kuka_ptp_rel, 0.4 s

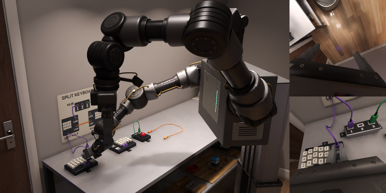R joints 73 7 -124 46 -57 -40 6, 708 -316 42, 52 -57 -64, -73 -68 0, 12. L joints 143 29 -138 88 -77 45 134, 535 348 494, 0 0 -100, 0 100 0, 110. Torso joints 826. Base. Camera 487 1058 816, -7 -95 -30, -100 8 0

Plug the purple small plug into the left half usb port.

R: PTP_REL {A1 -0.06, A2 -0.04, A3 -0.03, A4 -0.30, A5 0.27, A6 0.28, A7 -0.32}
R: GRIP(24.0)
L: PTP_REL {A1 -0.16, A2 -0.16, A3 -0.05, A4 -0.25, A5 0.03, A6 0.06, A7 -0.10}
